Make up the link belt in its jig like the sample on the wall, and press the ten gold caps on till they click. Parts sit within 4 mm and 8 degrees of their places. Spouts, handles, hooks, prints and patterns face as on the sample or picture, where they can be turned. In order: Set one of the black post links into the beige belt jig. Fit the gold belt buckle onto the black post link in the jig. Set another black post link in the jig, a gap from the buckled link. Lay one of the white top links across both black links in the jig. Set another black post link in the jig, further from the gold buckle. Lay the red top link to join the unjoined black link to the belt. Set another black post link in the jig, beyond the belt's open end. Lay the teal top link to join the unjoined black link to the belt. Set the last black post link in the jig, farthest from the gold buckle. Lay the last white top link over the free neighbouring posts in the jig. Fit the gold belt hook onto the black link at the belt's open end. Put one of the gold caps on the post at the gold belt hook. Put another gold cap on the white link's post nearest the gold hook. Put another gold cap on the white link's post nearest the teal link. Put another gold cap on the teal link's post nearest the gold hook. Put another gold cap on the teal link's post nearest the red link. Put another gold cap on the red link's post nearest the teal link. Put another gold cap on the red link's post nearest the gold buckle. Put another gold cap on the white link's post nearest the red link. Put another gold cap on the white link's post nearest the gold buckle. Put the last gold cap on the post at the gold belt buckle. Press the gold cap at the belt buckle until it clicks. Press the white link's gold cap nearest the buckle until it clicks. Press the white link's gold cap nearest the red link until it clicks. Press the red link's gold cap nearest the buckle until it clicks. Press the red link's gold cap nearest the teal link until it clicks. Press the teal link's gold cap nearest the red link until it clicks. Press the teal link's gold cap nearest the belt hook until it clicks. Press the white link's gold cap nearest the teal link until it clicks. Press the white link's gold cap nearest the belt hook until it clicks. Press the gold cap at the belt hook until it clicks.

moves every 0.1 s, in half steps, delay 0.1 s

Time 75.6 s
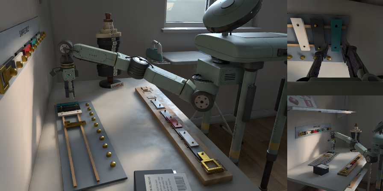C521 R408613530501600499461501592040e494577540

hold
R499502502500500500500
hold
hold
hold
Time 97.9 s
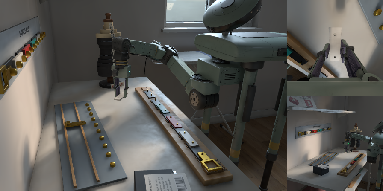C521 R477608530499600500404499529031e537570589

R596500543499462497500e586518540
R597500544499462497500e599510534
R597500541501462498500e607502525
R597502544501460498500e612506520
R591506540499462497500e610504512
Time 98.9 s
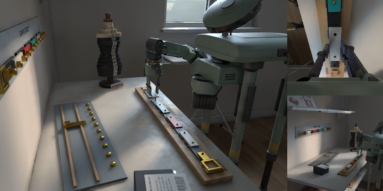C521 R515611547500600500404500472031e582576601

hold
hold
hold
R500504500
R500508500
R500512500
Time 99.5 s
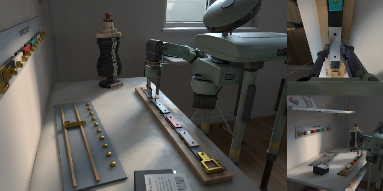C521 R515612547500600500404500472031e583576601

R500512500
R500514500
R500514500
R500514500
R500512500
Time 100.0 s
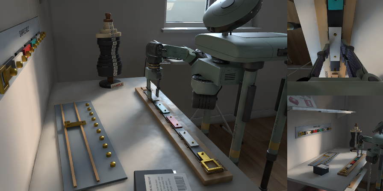C521 R515616547500600500404500472031e583578602

hold
hold
R500504500500500500510
R500504500500500500505
hold
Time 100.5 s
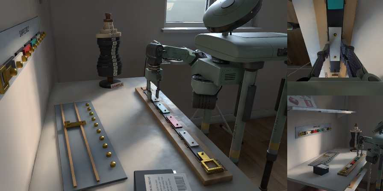C521 R515617547500600500404500472031e583579602

hold
R500494500
R500478500
R495464497500504500500
R486458489500510500500
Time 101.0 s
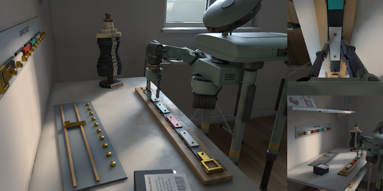C521 R516615547500600500404500472036e583578602

R468464475500520500500e455464489
R447476457500530500500e422470489
R429488444500536500500e393480487
R421496434500538500500e379490483
R419500433500538500500e381494475
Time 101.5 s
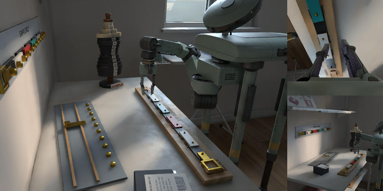C521 R505608539500600500400500492036e568571599

R419502433500538500500e383500469
R417500432501538503500e385502461
R416500431501540503500e394500455
R418502435499538502500e410492448
R418502435499538502500
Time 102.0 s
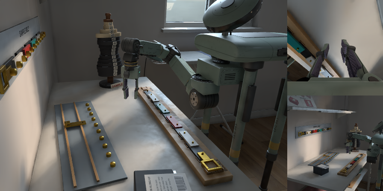C521 R484607522500600500404500526036e538570590

R416500434499538502500
R416498431501540503500e424492433
R417500432501538503500e420508431
R416502434499538502500e428506429
R418502435499538502500e439496424
